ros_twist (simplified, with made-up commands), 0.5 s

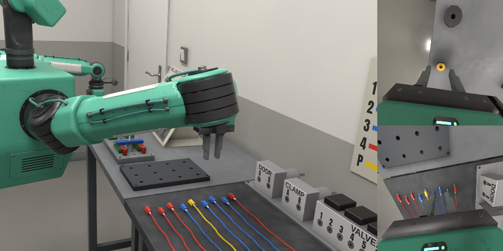R 492 -319 135, 0 0 -100, 98 -20 0, 26. L 512 556 38, 0 0 -100, -20 -98 0, 47. Base. Camera -220 -1151 549, 57 77 -29, 81 -58 6

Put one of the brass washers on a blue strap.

right_twist: {linear: {x: 0.000, y: 0.000, z: 0.000}, angular: {x: 0.00, y: 0.00, z: 0.00}}
right_gripper: {position: 0.026}
left_twist: {linear: {x: 0.002, y: -0.003, z: 0.001}, angular: {x: 0.00, y: 0.00, z: 0.00}}
left_gripper: {position: 0.047}
cmd_vel: {linear: {x: 0.000, y: 0.000}, angular: {z: 0.000}}
